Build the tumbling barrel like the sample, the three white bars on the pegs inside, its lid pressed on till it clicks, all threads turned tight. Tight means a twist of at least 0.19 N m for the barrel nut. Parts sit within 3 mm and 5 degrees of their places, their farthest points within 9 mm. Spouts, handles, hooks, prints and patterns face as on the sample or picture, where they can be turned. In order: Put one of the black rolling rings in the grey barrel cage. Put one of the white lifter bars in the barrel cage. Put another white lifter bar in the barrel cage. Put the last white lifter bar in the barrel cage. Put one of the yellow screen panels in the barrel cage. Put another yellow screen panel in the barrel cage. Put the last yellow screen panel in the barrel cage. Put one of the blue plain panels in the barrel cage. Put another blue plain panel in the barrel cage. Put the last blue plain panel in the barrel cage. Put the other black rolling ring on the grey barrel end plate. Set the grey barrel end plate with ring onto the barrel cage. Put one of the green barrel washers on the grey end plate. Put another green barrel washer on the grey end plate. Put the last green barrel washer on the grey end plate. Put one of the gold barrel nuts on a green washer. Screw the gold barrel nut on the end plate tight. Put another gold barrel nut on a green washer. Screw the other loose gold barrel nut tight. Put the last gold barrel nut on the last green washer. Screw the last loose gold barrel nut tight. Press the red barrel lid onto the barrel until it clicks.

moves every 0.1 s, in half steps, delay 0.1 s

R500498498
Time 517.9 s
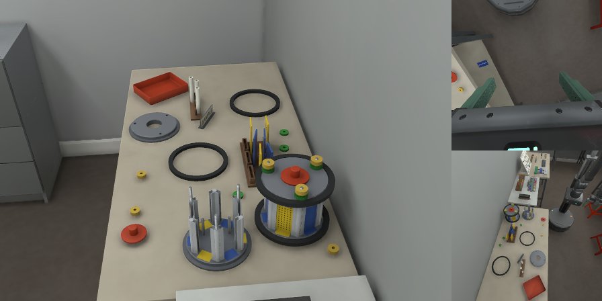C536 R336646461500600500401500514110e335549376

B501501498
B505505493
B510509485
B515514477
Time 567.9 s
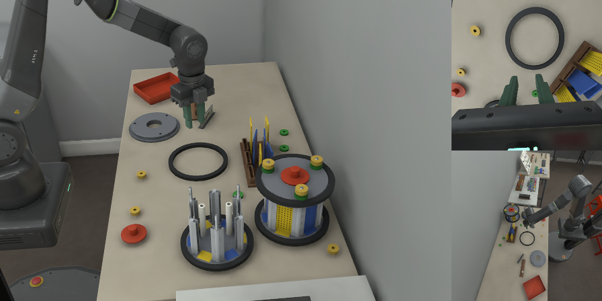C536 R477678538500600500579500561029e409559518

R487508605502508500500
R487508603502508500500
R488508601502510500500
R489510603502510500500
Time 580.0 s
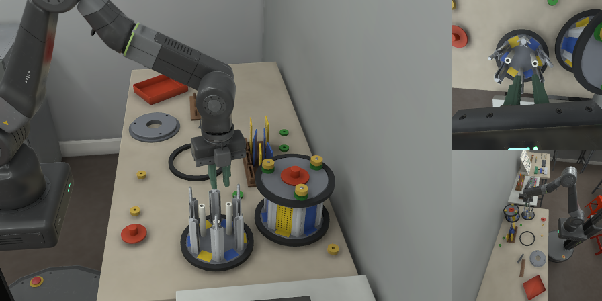C536 R495675468501600501597499526018e421563488

R521506604500508500500
R522508602500508500500
R522510602500508500500
R522512602500508500500
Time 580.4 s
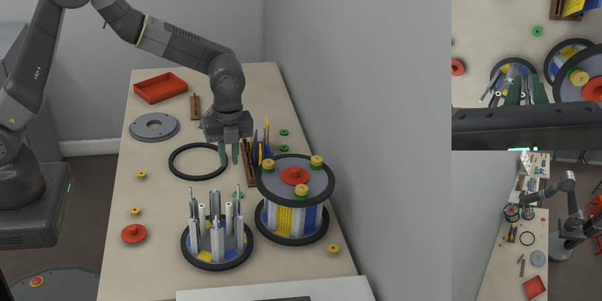C536 R501676491500600500598500520018e424565498

R524512602502508500500
R524512602502508500500
R522512602500506498500
R522514602500506498500
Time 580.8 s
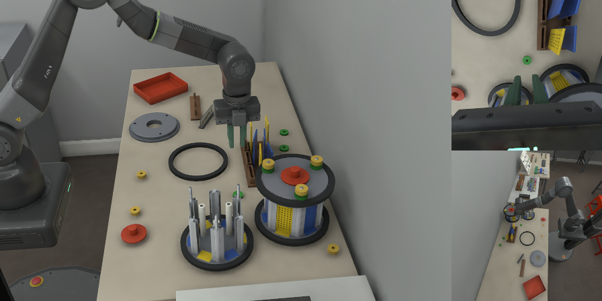C536 R506679514500600500599500514018e428569509

R522516600502508500500
R522516600502508500500
R522516600500508500500
R522516600500508500500
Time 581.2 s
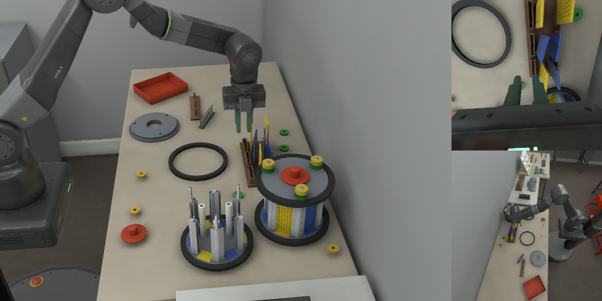C536 R511683536500600500600500508018e432576520

R522518596502506498500
R521520590502506498500
R514518569500506500500
R508514545500504500500
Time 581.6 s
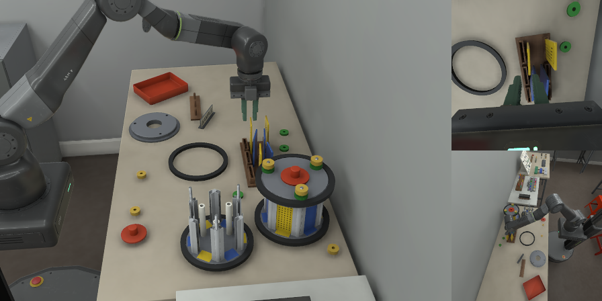C536 R516687557500600500600500503018e437585531

R504508520
hold
hold
hold
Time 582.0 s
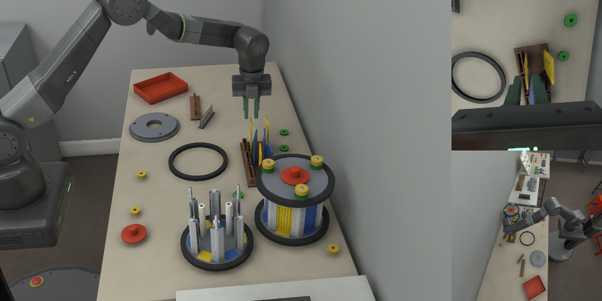C536 R517689561500600500600500502018e438589535

hold
hold
R499498494
hold
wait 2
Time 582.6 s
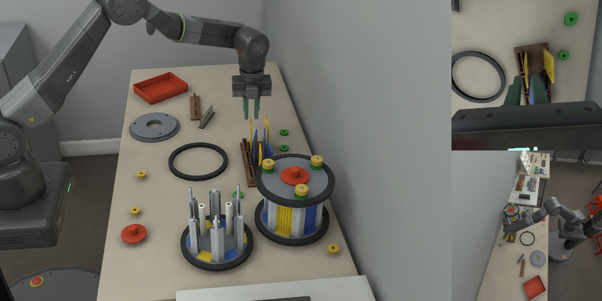C536 R517689561500600500600500502018e438589535

R498518498
R498536498
R498538498500502500500
R498524498500502500482
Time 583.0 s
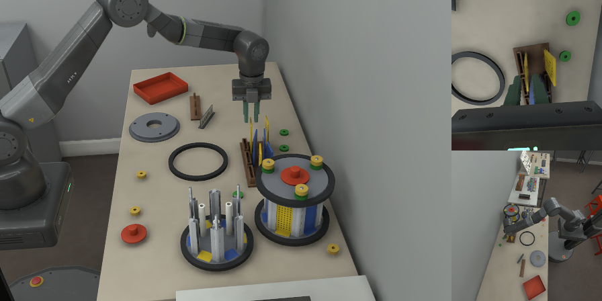C536 R517693561500600500600500502018e439591536

R496512498
hold
R498500498
hold
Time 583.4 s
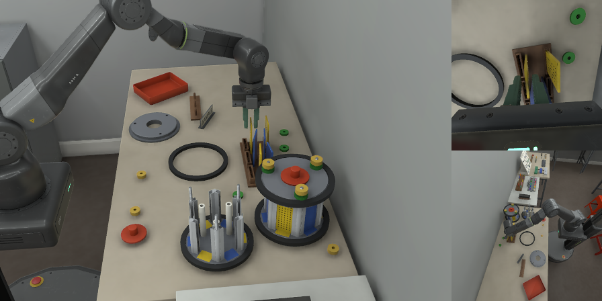C536 R517697560500600500600500501018e440592536

hold
hold
hold
R498474498
R498446498
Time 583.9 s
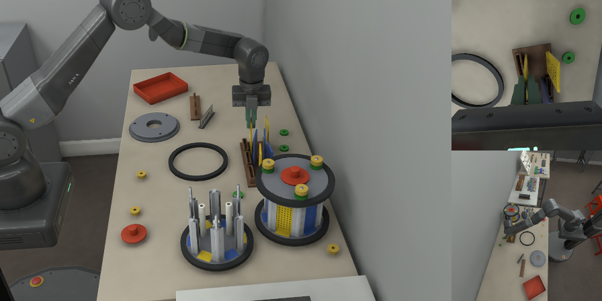C536 R517697560500600500600500501003e440592536

R498416498
R498400498
R499390494
R497392484
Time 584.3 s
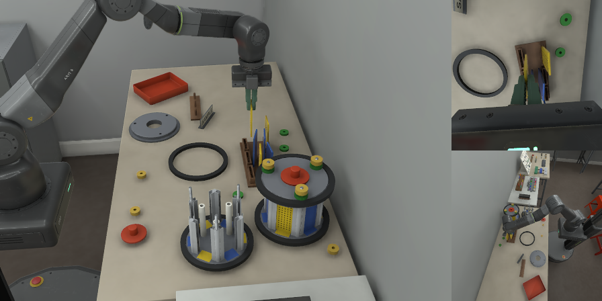C536 R517678560500600500600500501003e436586534

R495406457
R496420431
R493438411500498500500
R492454401
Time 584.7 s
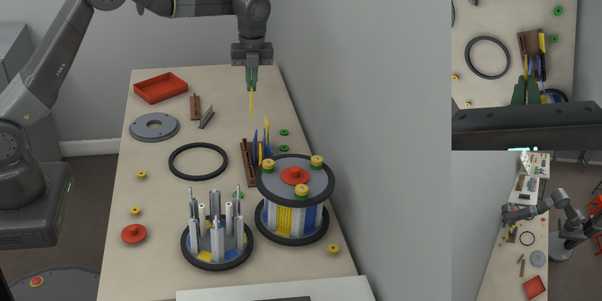C536 R517661552500600500600500501003e431577527

R491468395
R493476391500498500500
R493482391
R493486391
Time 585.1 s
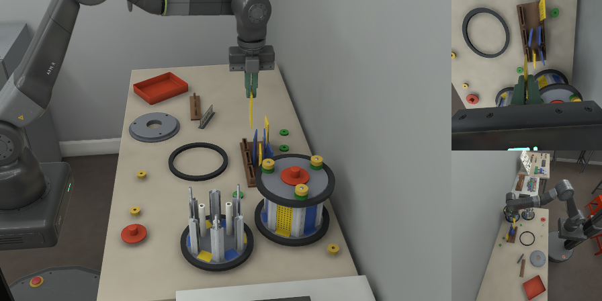C536 R515653527500600500600500503003e427570515

R491490391
R491494391500498500500
R493496391
R491500391
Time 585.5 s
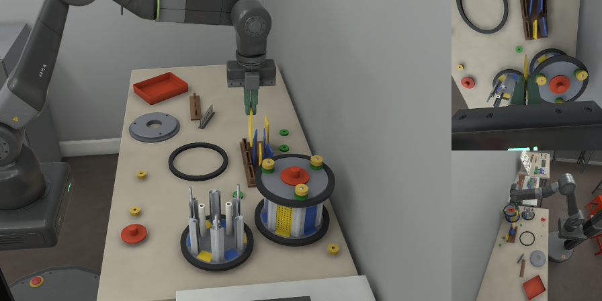C536 R514651503500600501600500504003e425566505

R491504391498498500500
R493504393
R493508395
R492512401
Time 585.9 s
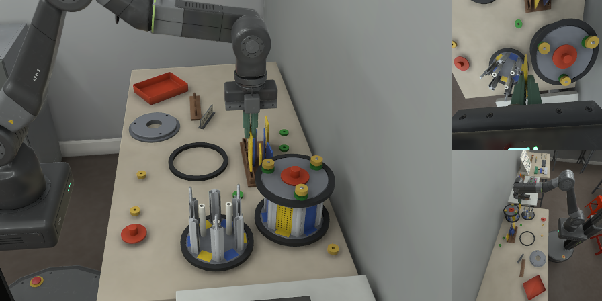C536 R512652479500600500600500505003e425565495

R492514423
R494512449500498500500
R496506476
hold
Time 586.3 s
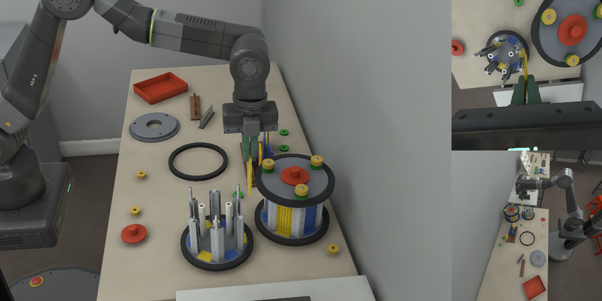C536 R511655464500600501600500506003e426567487

hold
hold
hold
R498498502
R498498504
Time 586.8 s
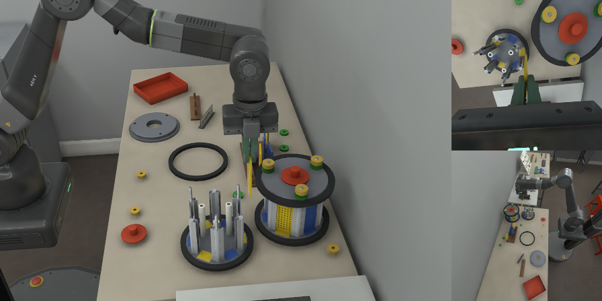C536 R511655464500600500600500506003e426567487

R498498506
hold
hold
hold
R480508498
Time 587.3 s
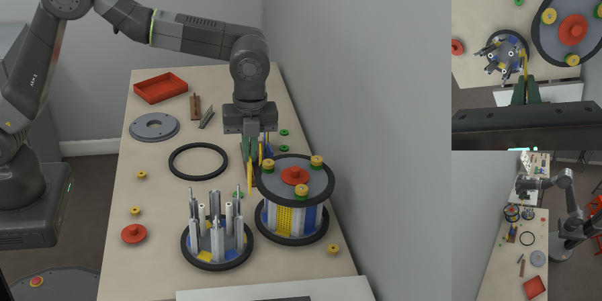C536 R511655464500600500600500506003e426567487

R464522497498500500500
R470538498
R484552501
R494550501
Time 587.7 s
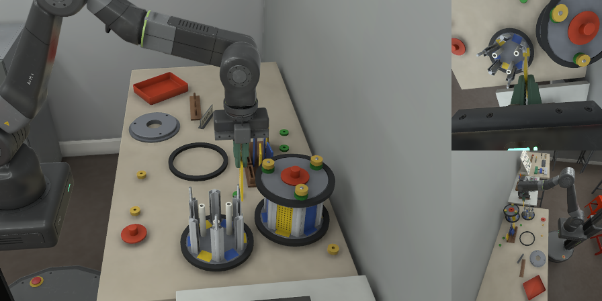C536 R506660464500600500600500506003e424565487

R496536500
R496524500
R498518500
R498510502
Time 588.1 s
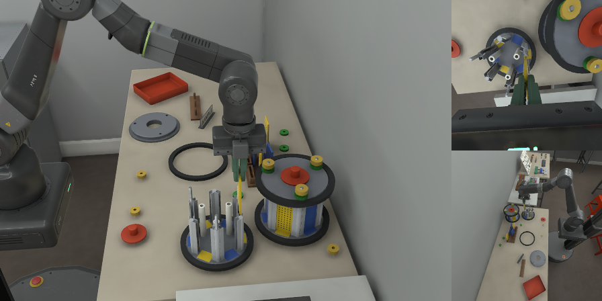C536 R506669464500600500600500506003e427567487

hold
hold
R498498500
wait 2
R498520500
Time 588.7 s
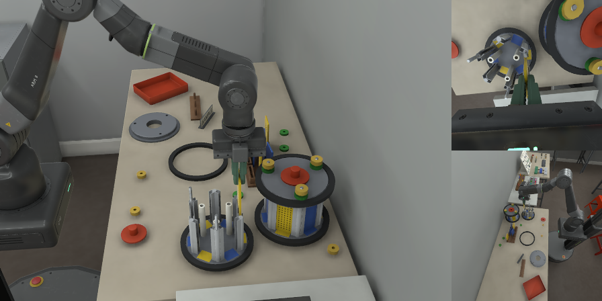C536 R506671464500600500600500506003e427567487

R498544502
R498564502
R498572502
R498574500
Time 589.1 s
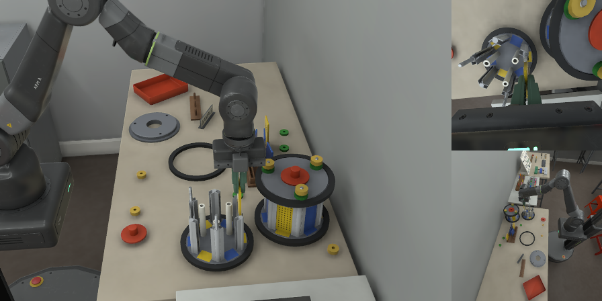C536 R506679464500600500600500506003e431570487

R498564500
R496546500
R496526500500500500510
R498510500
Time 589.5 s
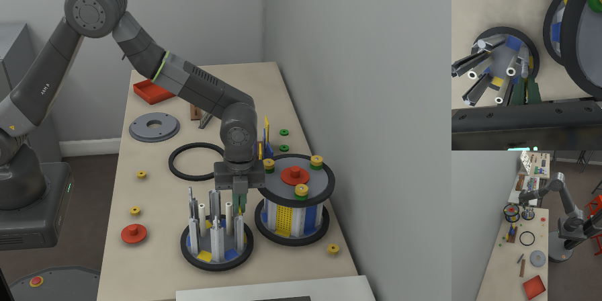C536 R506692464500600500600500506003e437576486

R498502502
R498500502
hold
hold
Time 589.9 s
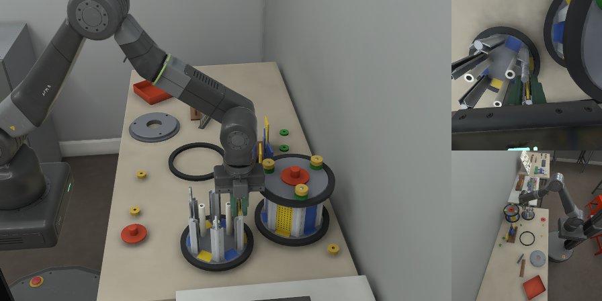C536 R506695464500600500600500506013e438577486

hold
hold
hold
R498474500
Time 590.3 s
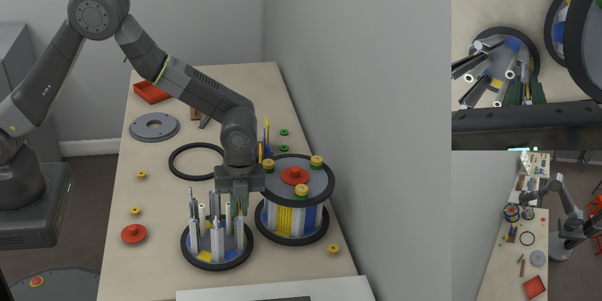C536 R506695464500600500600500506013e438577486

R498448500
R498422504
R499408510500500500505
R505412533
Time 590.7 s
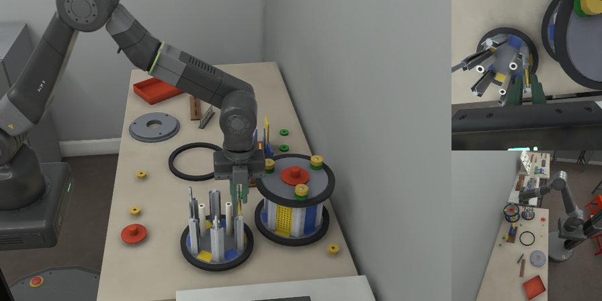C536 R506683464500600500600500506013e433572487

R513430557
R519454582
R520474596
R522490602
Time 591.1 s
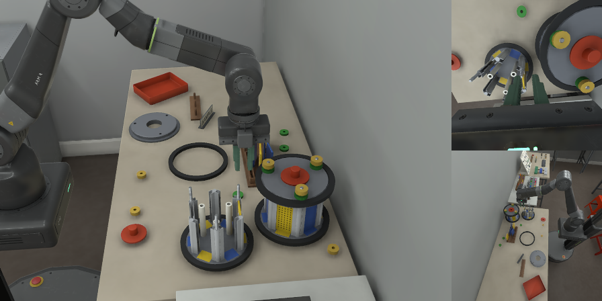C536 R509669478500600499600500506018e428568492

R524500602
R524508602
R522512602
R522516602502498500500
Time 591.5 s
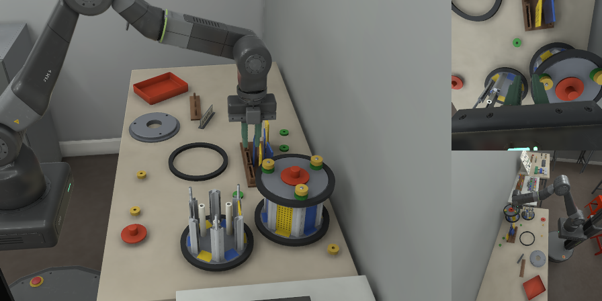C536 R515670501500600499600500506018e431570503

R522518600
R522522598
R522524598
R522524598
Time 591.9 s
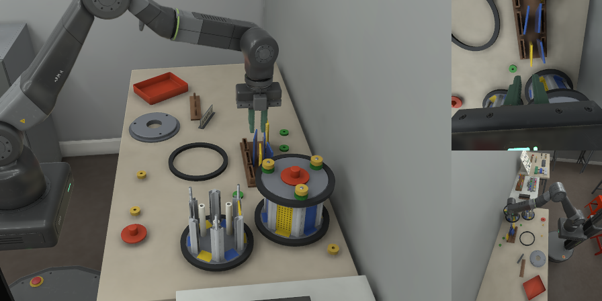C536 R520675523500600500600501506018e435577513

R520526598500498498500
R520530596
R522532596
R522532592
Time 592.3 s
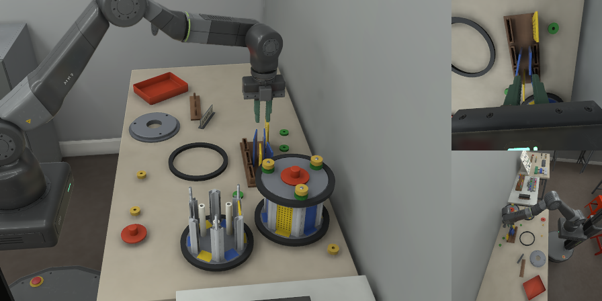C536 R525681545500600499600500507018e440586525

R519532586
R513528563
R509522541
R503510518
